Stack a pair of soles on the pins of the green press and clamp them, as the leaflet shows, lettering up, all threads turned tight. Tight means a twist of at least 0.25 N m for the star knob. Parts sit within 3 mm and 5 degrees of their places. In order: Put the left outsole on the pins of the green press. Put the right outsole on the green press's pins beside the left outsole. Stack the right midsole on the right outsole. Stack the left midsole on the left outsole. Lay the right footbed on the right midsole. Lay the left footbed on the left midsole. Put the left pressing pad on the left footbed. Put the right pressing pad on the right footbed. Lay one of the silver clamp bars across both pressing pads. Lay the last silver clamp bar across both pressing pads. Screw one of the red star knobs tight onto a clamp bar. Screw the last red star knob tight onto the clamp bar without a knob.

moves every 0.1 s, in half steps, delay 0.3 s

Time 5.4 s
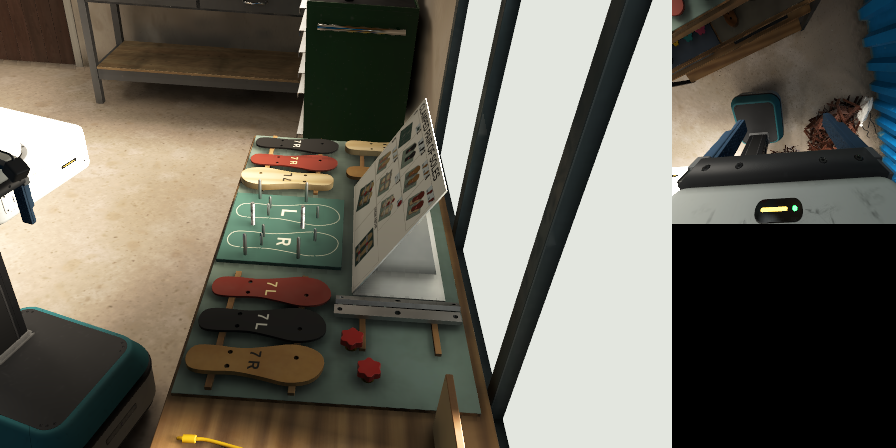C535 R375647430500600499467499406110e338530493

hold
B500500506
B500500520
B500500542
R502500501 B500500561
R503500502 B500500574
B500501576
B501501569
B500502551
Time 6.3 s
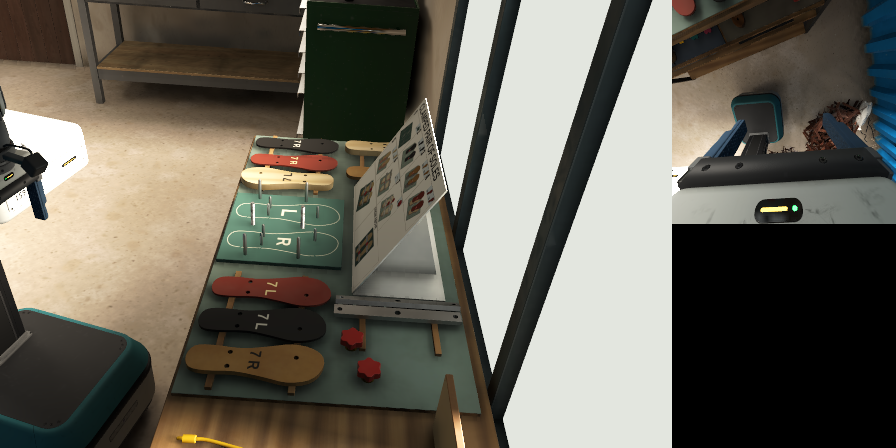C535 R381647434500600500473500404110e340530495

B502502532
R498500499 B507503519
R500500500 B516503512
R501500498 B525503508
B532502504
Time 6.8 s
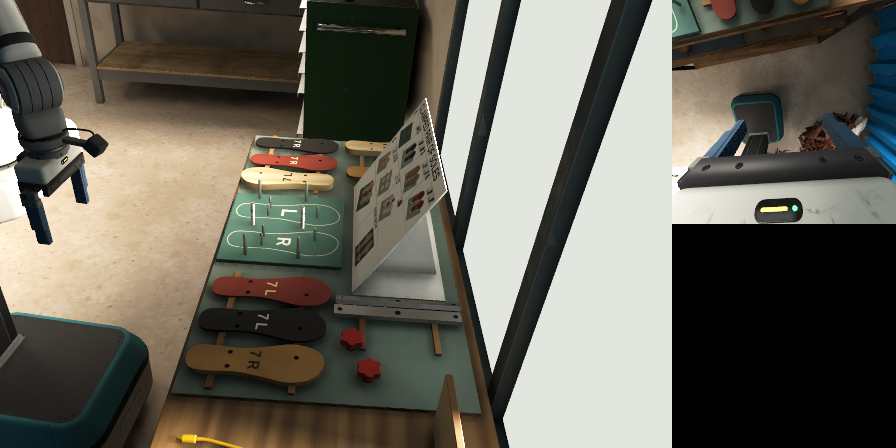C535 R394647446500600499488499401110e345530500

B539502501
B544501499
B549501499
B551501501
B553501503
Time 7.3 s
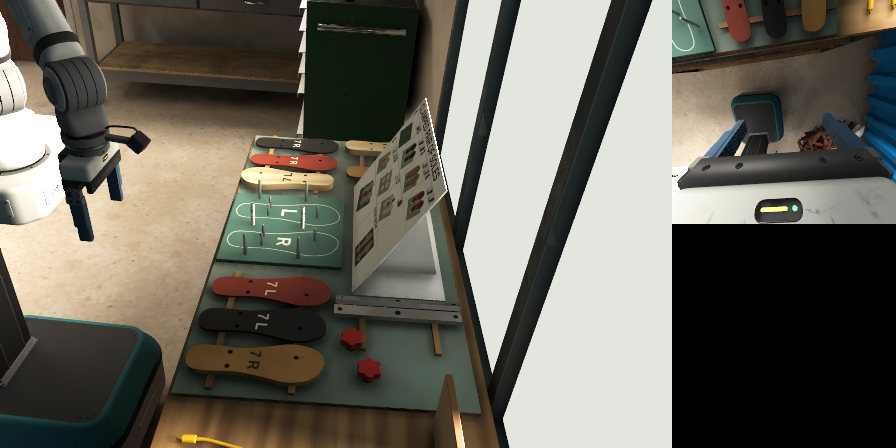C535 R411646449500600499492499400110e359530501

B552501503
B551501503
B547501503
B542501502
R497500500 B535501501
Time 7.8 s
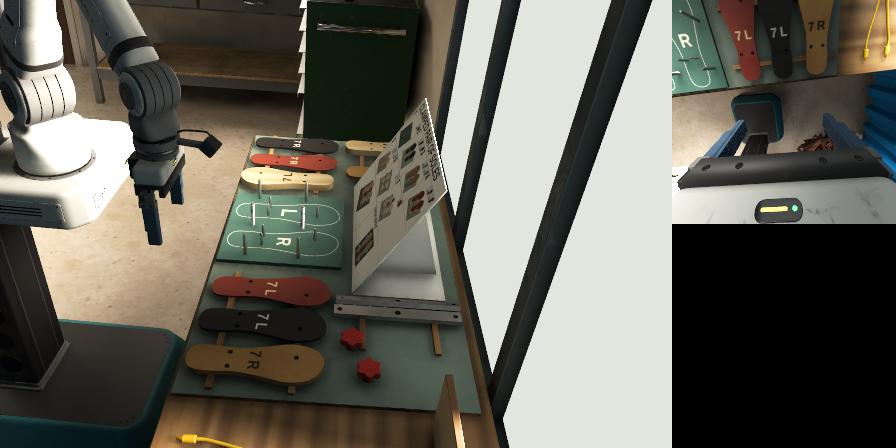C535 R438646448500600499493499400110e385530500

B528501499
B520502498
B511502497
hold
hold
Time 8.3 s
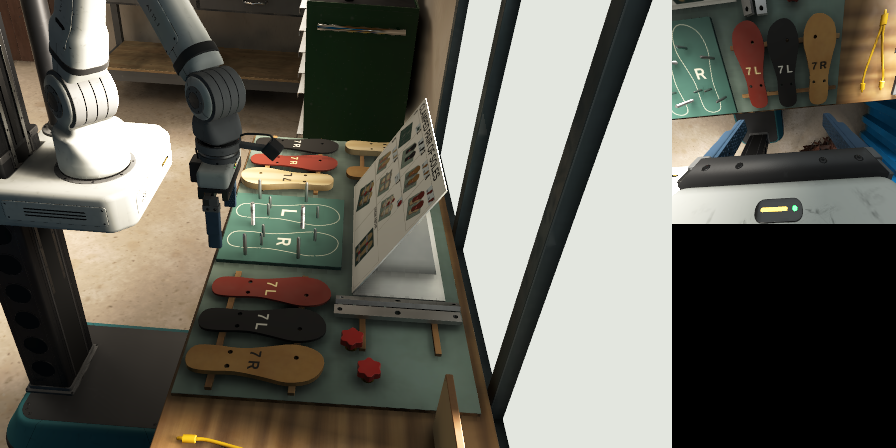C535 R460647448500600500495500400110e406530499

hold
hold
R504522498500500500469 B500500500
R505544496
R509572494
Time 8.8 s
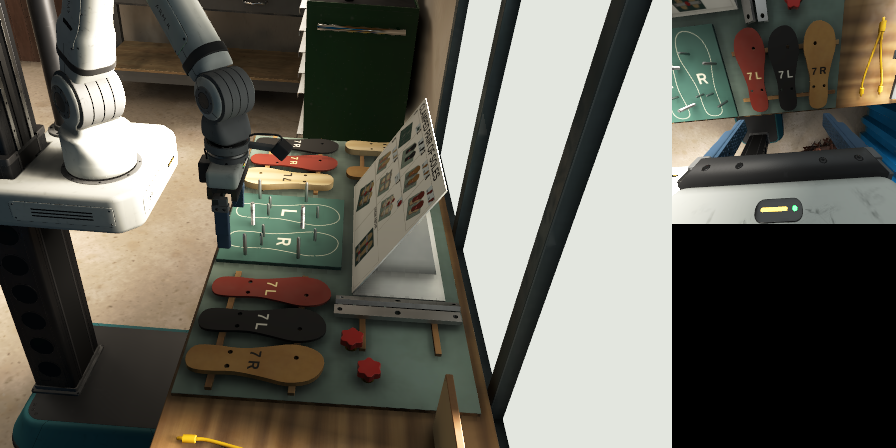C535 R462647448500600499495499400110e409530499

R512586494
R512596494499498502500
R512596494
R512594494
R510588493500500500500
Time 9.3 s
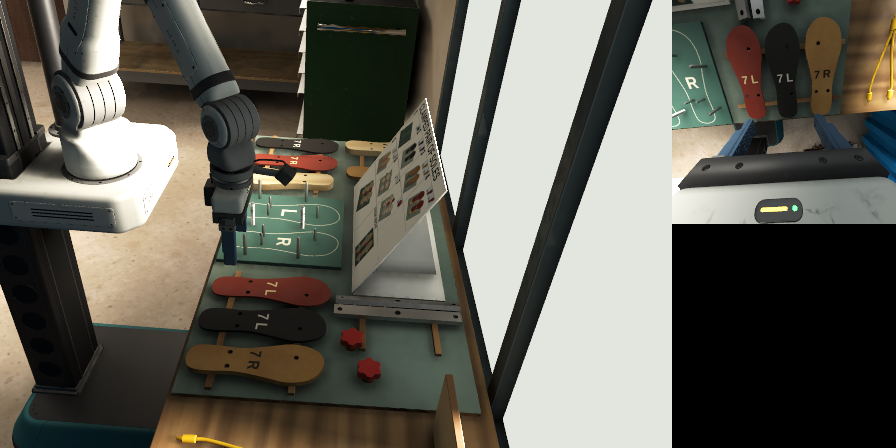C535 R464659447500600500495500400080e416534492

R509570494
R506548495
R504524498
R500508500
hold
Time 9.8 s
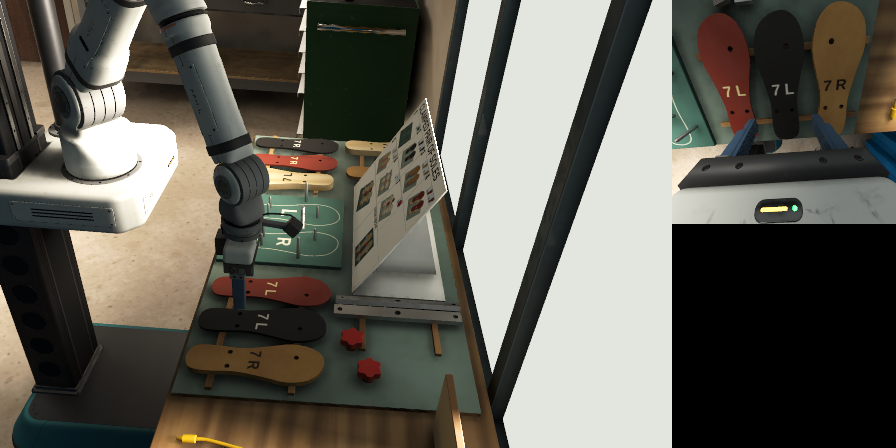C535 R467682446499600500496500400079e429546481

hold
hold
R500520500
R500540500501500498500
R500556500500498497500
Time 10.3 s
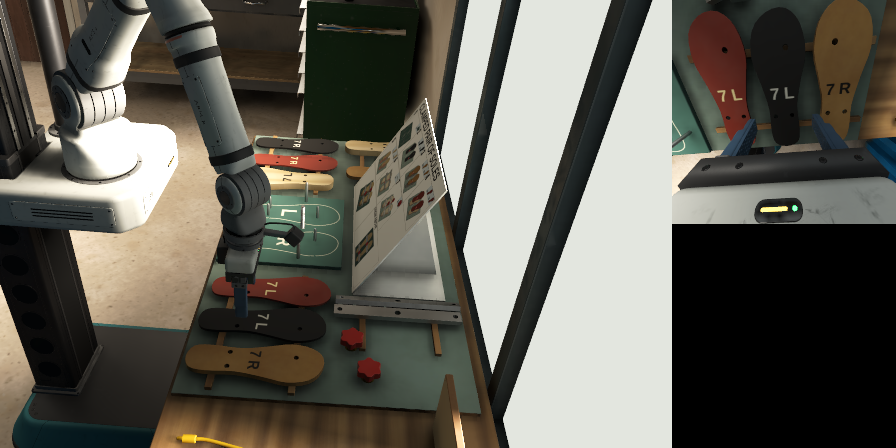C535 R468686446499600499496499400079e431548480

R498556499
R499550502
R500538500501500498470
R500522500
hold
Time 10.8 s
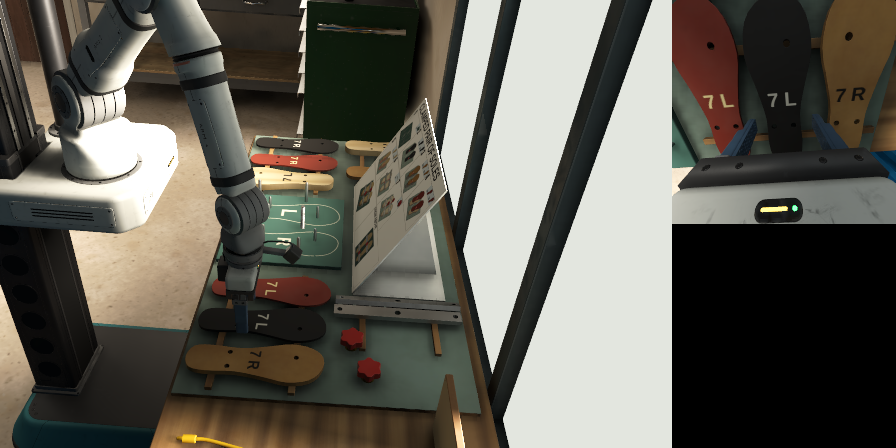C535 R467697446500600499497499400079e435554475

hold
R500500500
hold
R500500500
hold
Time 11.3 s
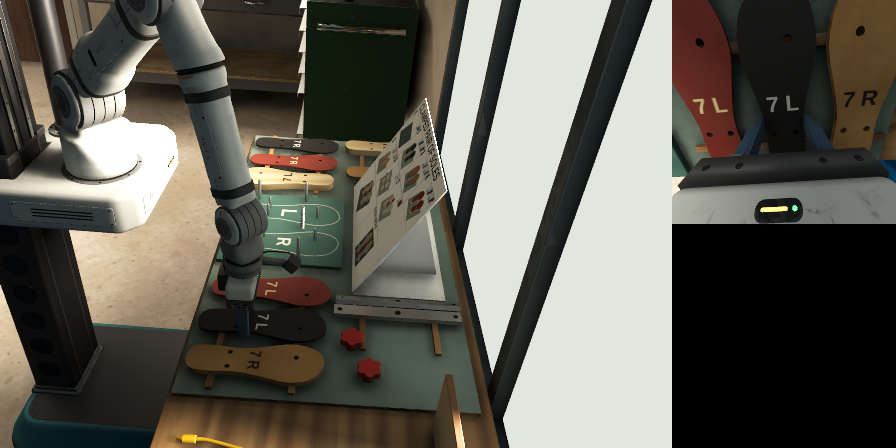C535 R467701446501600500497500400055e438557473

R500500500500500500495
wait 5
R500472500
R499442504
R500416520
R501414543
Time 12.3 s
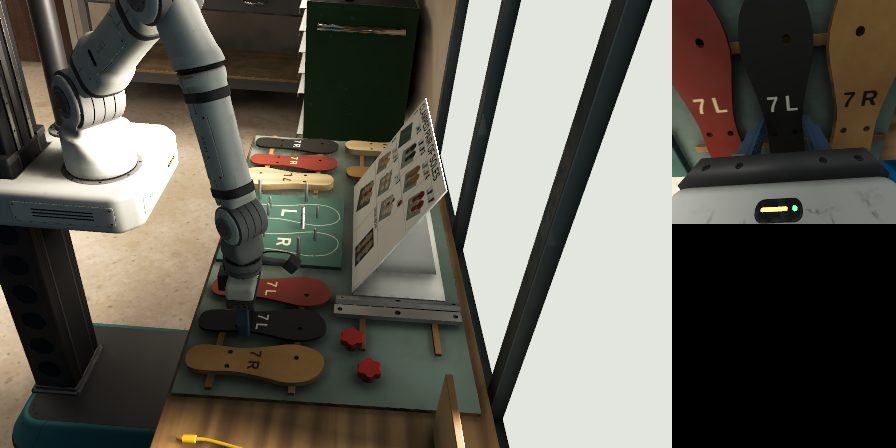C535 R467701446501600500497500400052e438557473

R504430570
R504454592
R503478604
R504492607
R504500610502502501500
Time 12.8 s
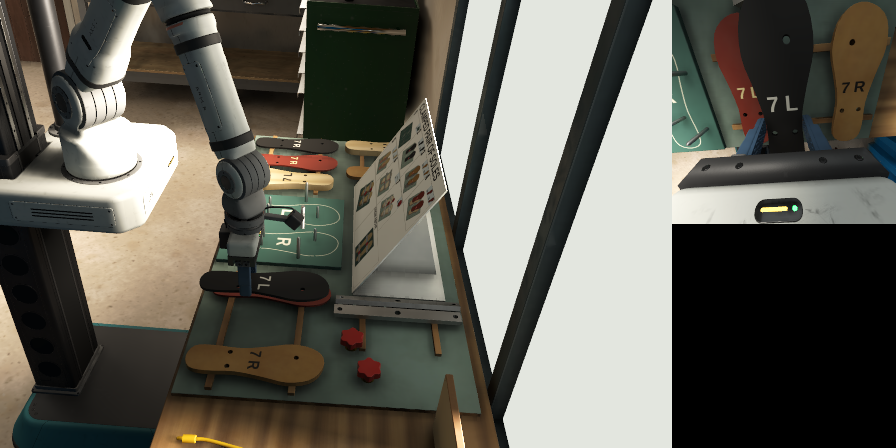C535 R468682456501600499497499400052e430544485

R504502610
R504502610
R505500608
R504500610
R504502610
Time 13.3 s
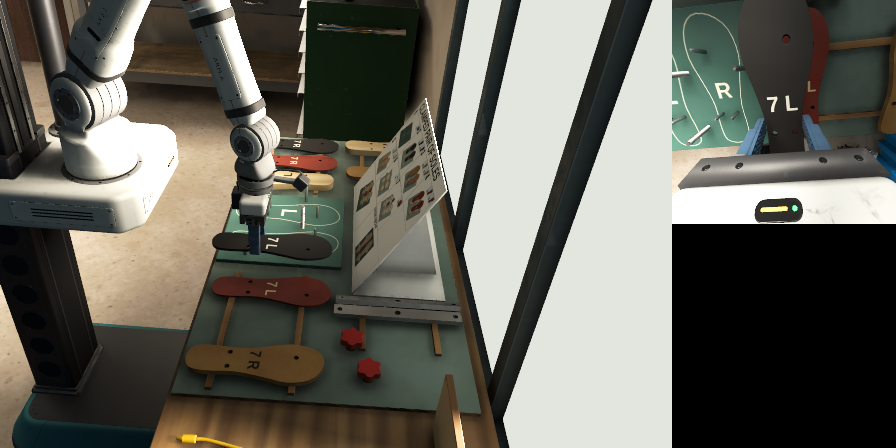C535 R470681484500600499496499400052e430539500

R504502610500500500500
R505500608
R507500609
R505502608
R506510604
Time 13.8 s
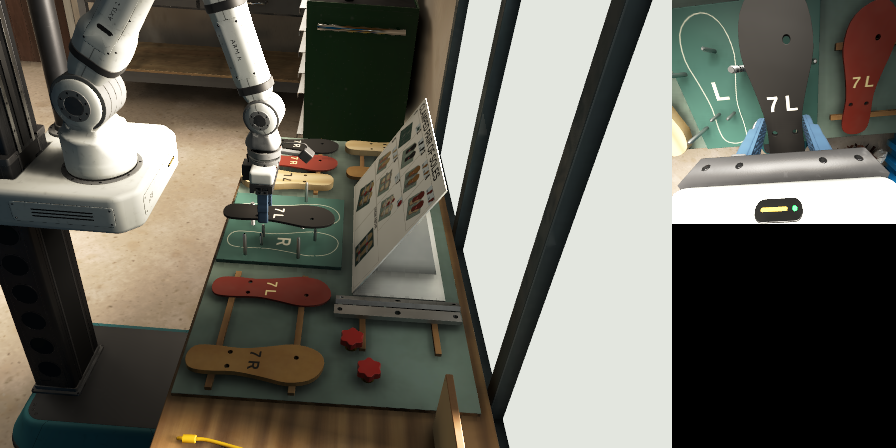C535 R471681512500600499496499400052e432537516

R505522591
R505538561
R503546530
R502534507
R502516501
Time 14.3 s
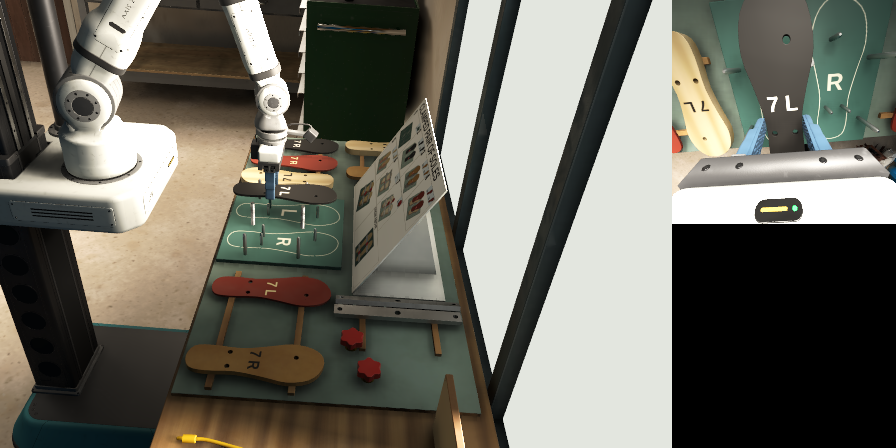C535 R472684537500600499496499400052e435539531

R500504500
hold
hold
hold
R504498501
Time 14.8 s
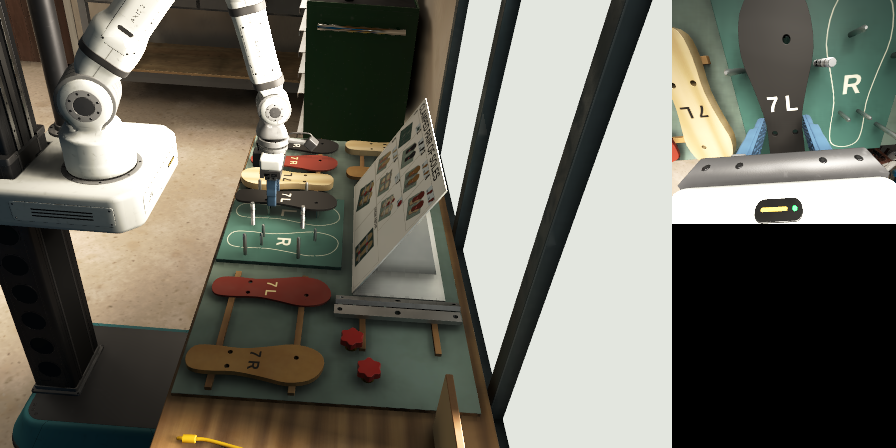C535 R473690539500600500496500400052e441543534

R509498504
R508504503
R503510502
R500514500
R500516500
R500524500
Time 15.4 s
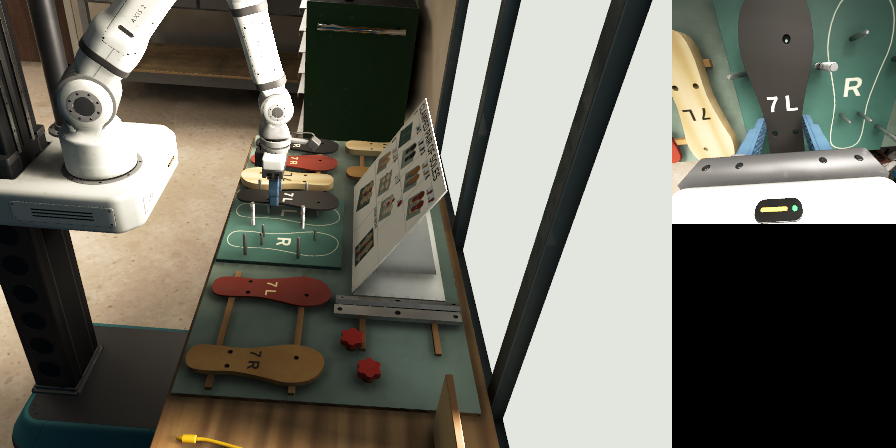C535 R474690539500600500496500400052e442544534

R498534499
R500544500
R501534498
R500516500
hold
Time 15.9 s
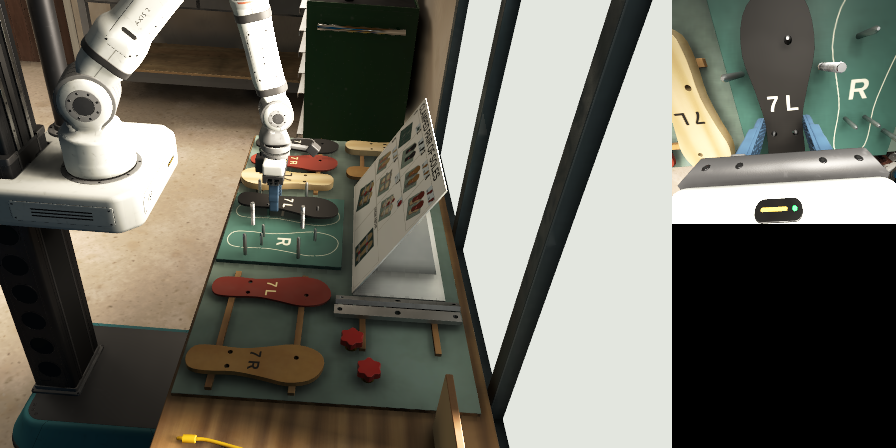C535 R474695540500600500497500400053e446547535

R498502499500502503500
hold
hold
R498502499500502503516
hold
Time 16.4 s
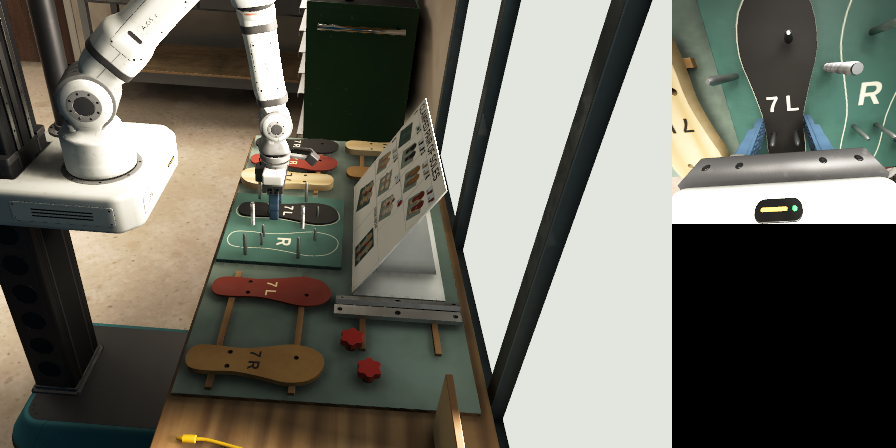C535 R474700540501600500497500400054e450551536

hold
hold
hold
hold
R500496500
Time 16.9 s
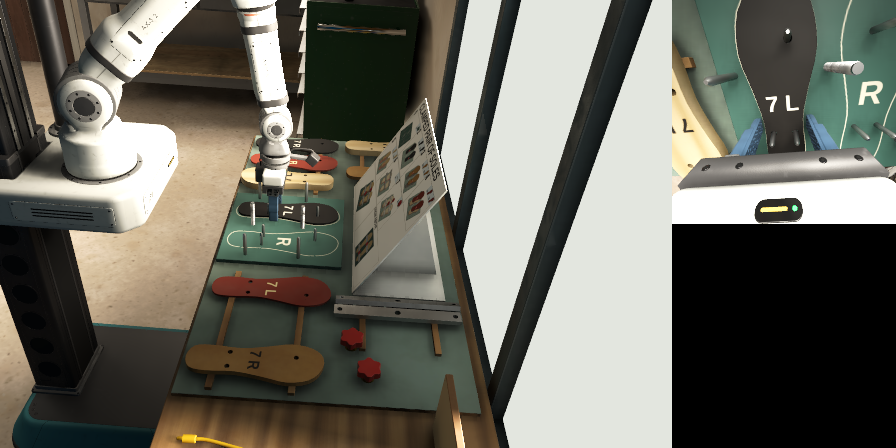C535 R474700539500600500496500400067e450551536

R500472500
R500442503500500500509
R499420522
R498418546
R499440576
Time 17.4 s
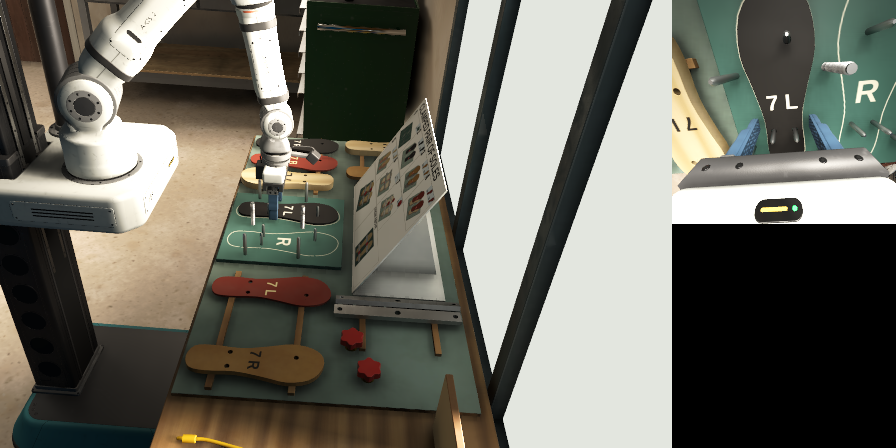C535 R474697539500600500496500400070e448549535

R501468597
R500490609499498502500
R499502613
R499506613500500500500
R499506613
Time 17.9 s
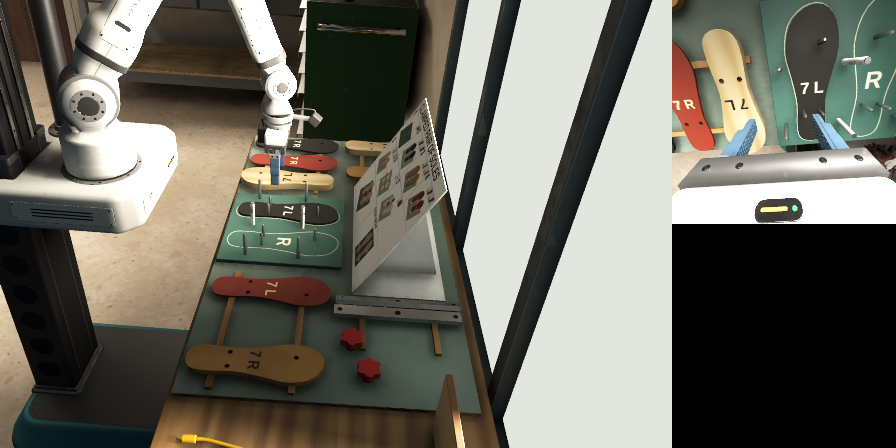C535 R474682556500600500496500400079e434540541

R500506612500500500500
R498506610
R500506612
R499506613
R499506613
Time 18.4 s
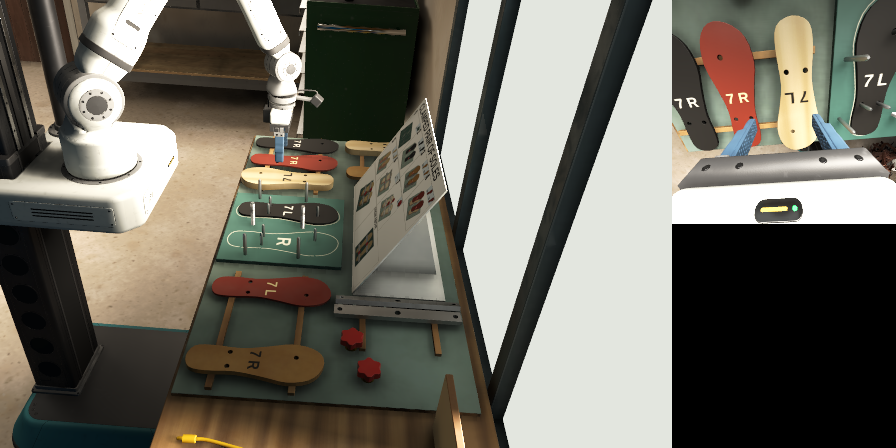C535 R474683585500600499496499400079e433544557

R497506612
R500506609500498500500
R499504603
R499504579
R499502552
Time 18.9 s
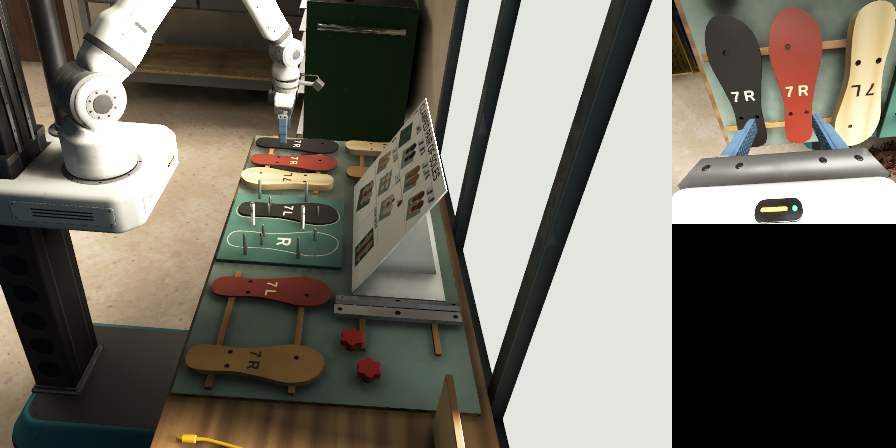C535 R474685614499600499496499400079e432552572

R501500523
hold
R500500500
hold
R500502500
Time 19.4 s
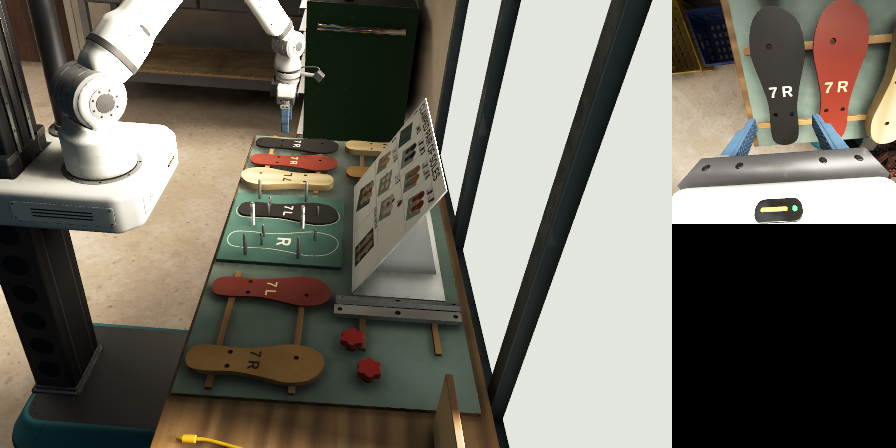C535 R475685629499600498497498400079e432559582

R502520501
R503540500499502502500
R504556501
R504558501500502503500
R503550500
R501538498502500501469
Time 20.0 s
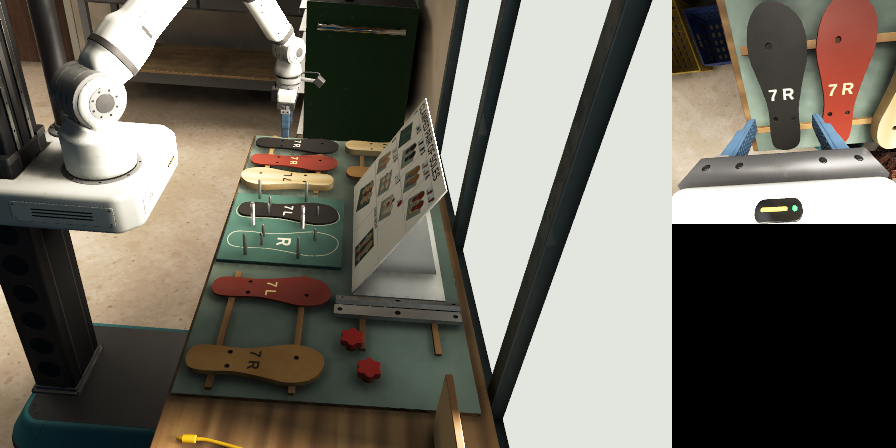C535 R475691629499600498497498400079e433561583

R498522499
R500510500
hold
hold
hold
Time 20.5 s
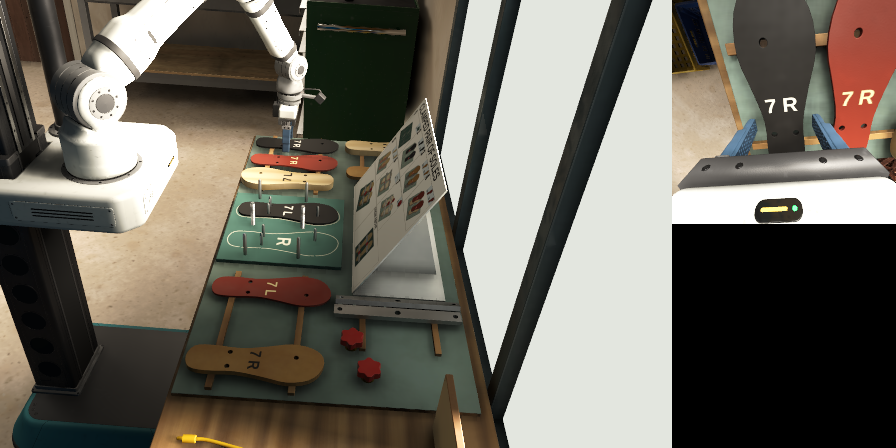C535 R475701629498600499496499400075e437569587

hold
hold
hold
R500470500498500499496
R500440497
R498414479501500498500
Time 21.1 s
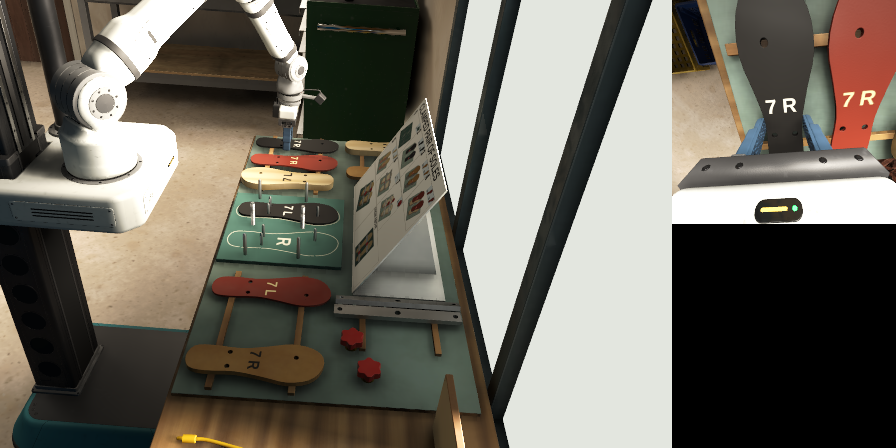C535 R475701629498600499496499400052e438569587

R499412454
R502430427
R500456406
R499480393
R500492388
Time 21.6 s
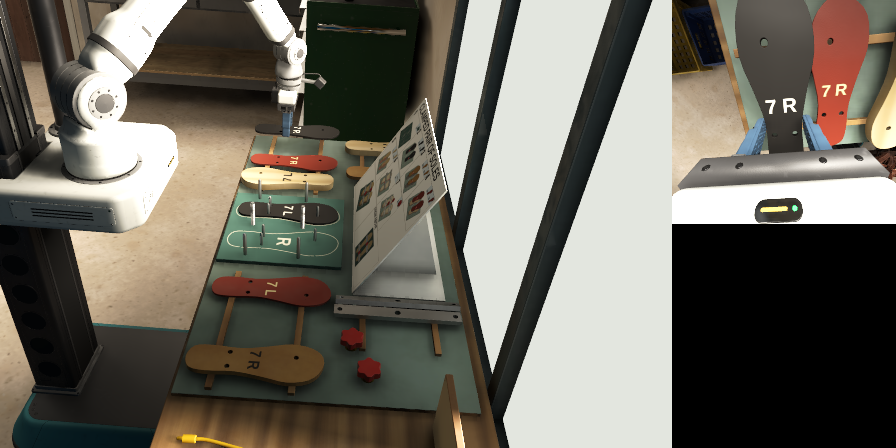C535 R475687625499600499496499400052e433558580

R498498387
R498500387
R500500388
R500500388
R500500388501500498500
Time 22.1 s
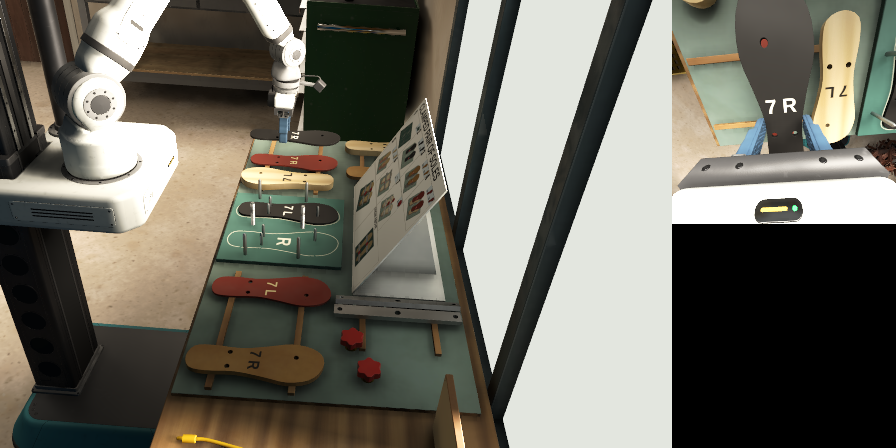C535 R475681598498600499496499400052e432547564

R500500388
R500498388
R499500390
R500500388
R500500388
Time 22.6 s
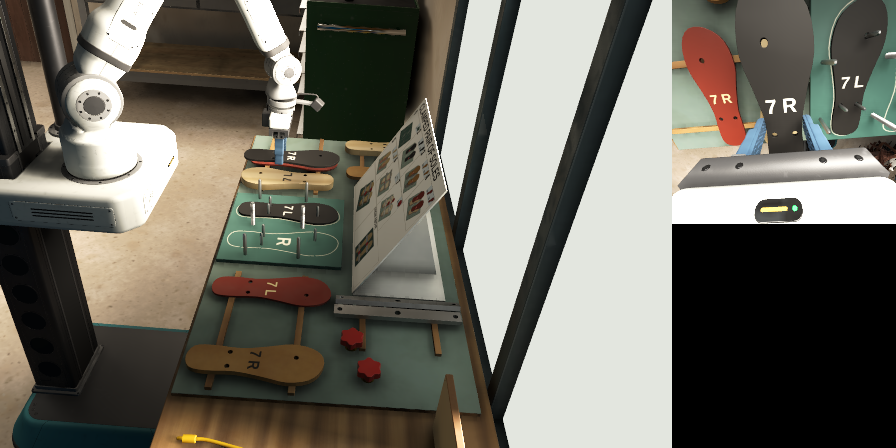C535 R474681570499600500496500400052e433541549

R500498388
R500498388498498499500
R502500390
R502502390
R502510395
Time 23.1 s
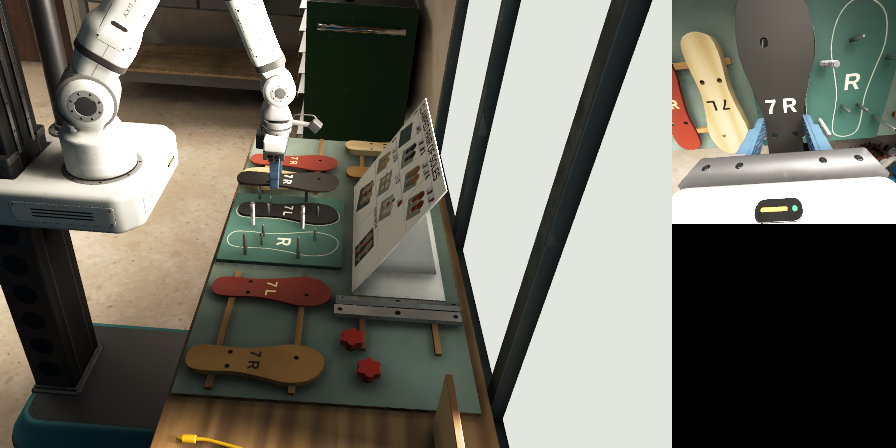C535 R474681541499600500496500400052e434538534

R501520407500500500500
R501536438
R502544470
R502536491498500499500
R501518498
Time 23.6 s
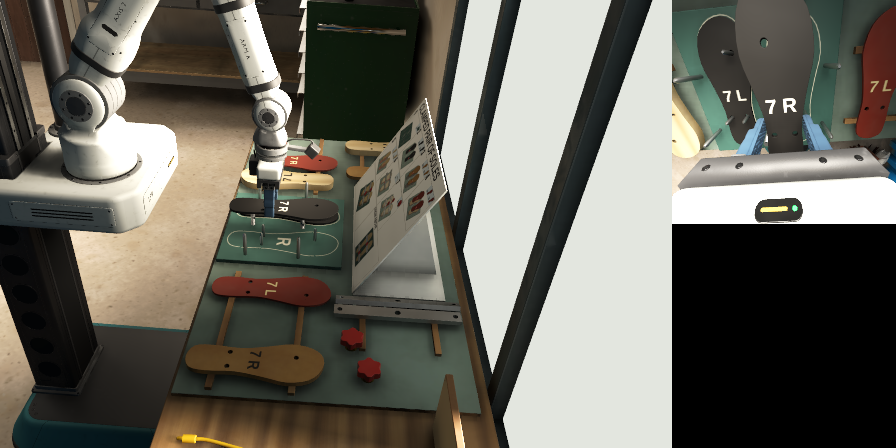C535 R473683514499600500497500400052e436539518

hold
hold
hold
R500504500
R498510499
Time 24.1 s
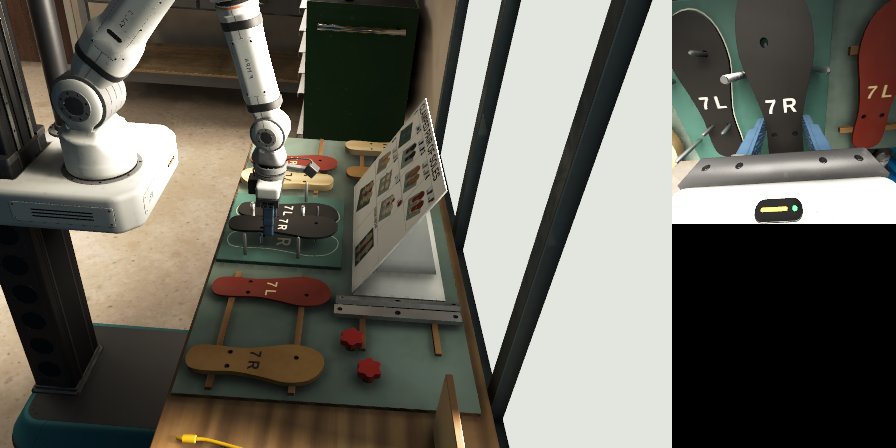C535 R473690510500600500497500400052e442543515

R498514499
R500516500
R500524500
R500530500
R500538500500500500505
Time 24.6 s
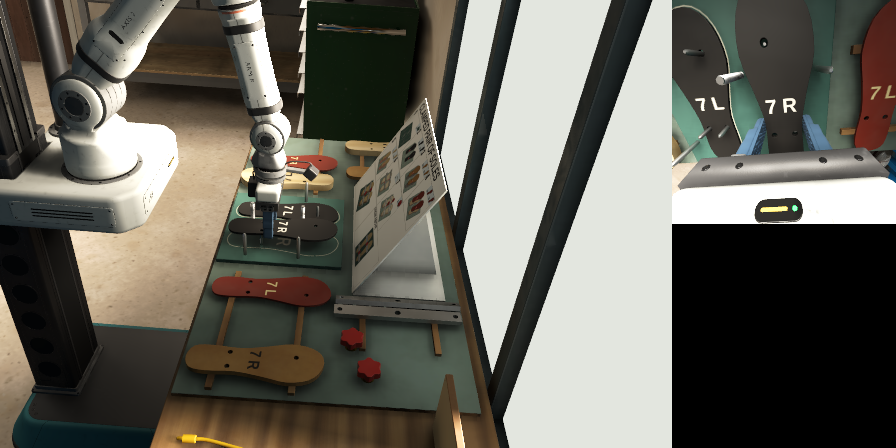C535 R473692510499600500497500400052e443545515

R500534500
R500520500
hold
hold
hold
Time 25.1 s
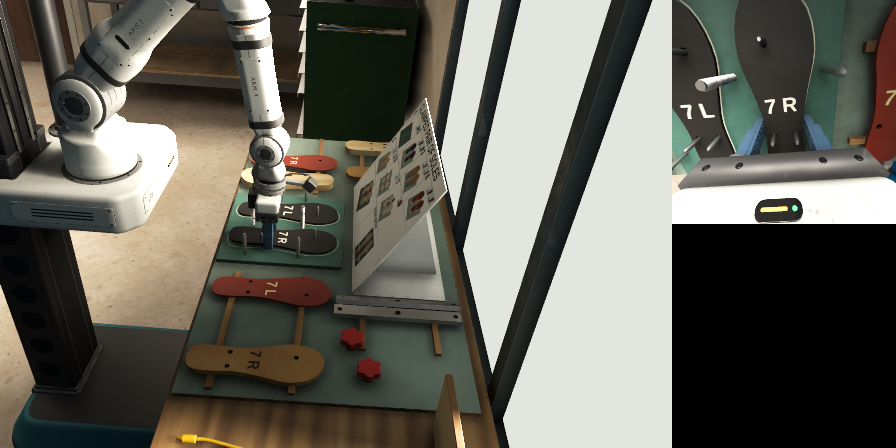C535 R473699510500600500497500400054e449550514

hold
hold
R499500502500500500515
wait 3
R500484500
R500456500
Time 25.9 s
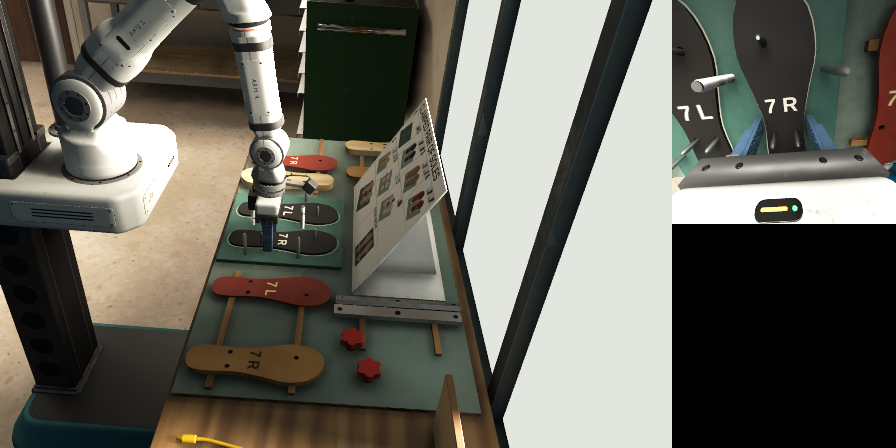C535 R473700510500600500496500400066e450551514

R498430489500500500510
R496418468
R498428439
R498454412
R497482396502500501500
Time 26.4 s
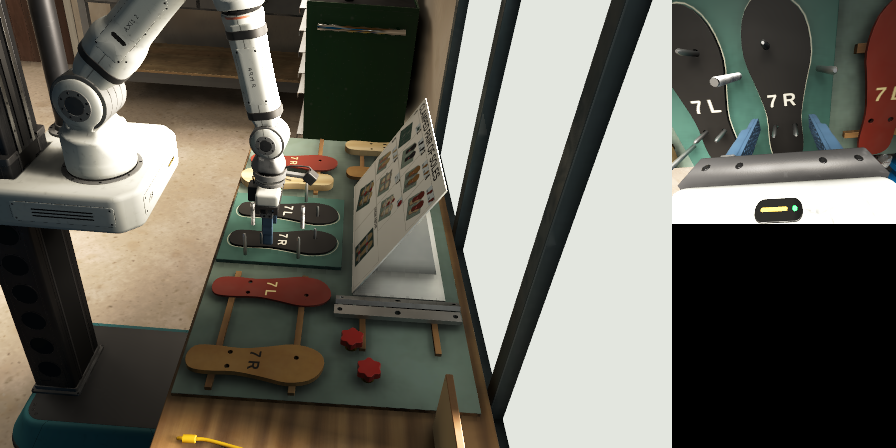C535 R473692509500600500497500400071e443545514

R494498389
R496504388
R494506389
R496508388
R496508388
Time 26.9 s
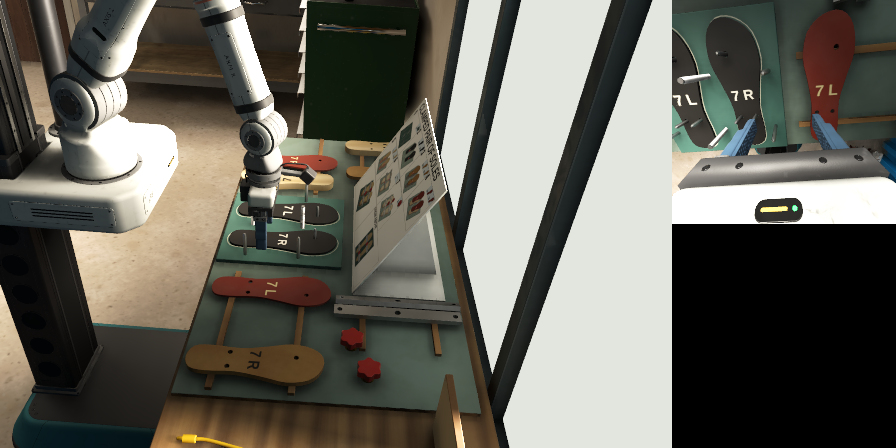C535 R472682488500600501497501400080e433540503

R496506388
R496506388
R496506388
R496508388
R494506389
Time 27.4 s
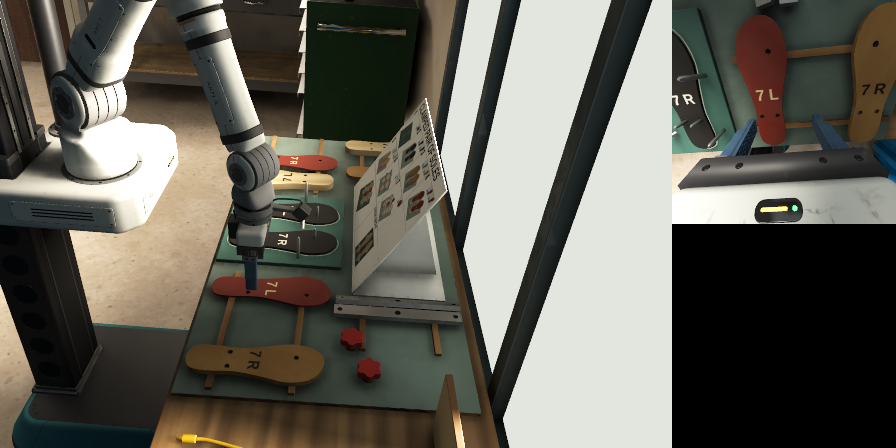C535 R470684459499600501497501400080e432544487

R495506392
R496504408
R497504436
R499502464
R501500486
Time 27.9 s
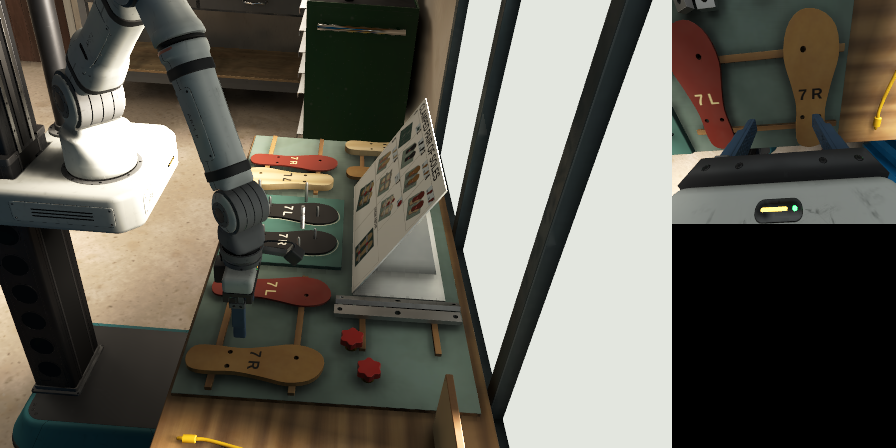C535 R468685430499600501497501400080e430552472

R501500496501500498500
hold
hold
hold
R497520500
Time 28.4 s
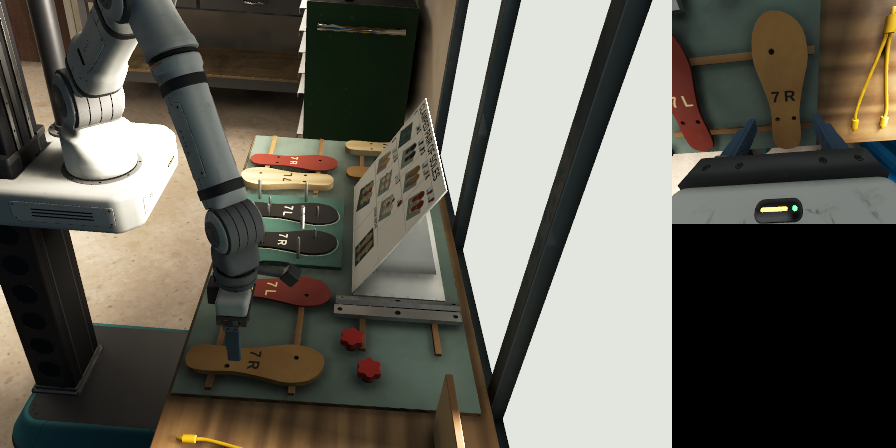C535 R468686421500600501497501400080e429555467

R493542500
R491558498
R494554498498500499500
R496548499
R498538499500502500466
